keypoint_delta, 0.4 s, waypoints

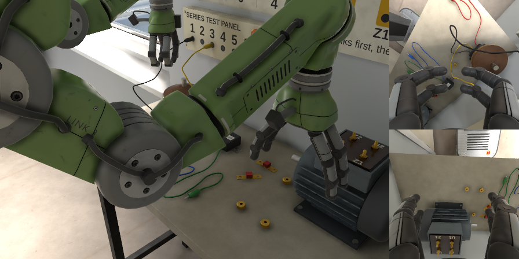R 161 370 482, 0 100 0, -70 0 71, 126, tips 18 -74 147, 18 74 147, -18 74 147, -18 -74 147. L -90 355 933, 0 100 -5, 18 5 98, 23, tips 19 20 131, 18 -20 131, -18 -19 130, -18 19 131. Base. Camera 577, -1 52 85, 100 3 0

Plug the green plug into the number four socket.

R500500500500500500500500500 L524533410522501492460501522t500500500i500500500m500500500r500500500 B500500500
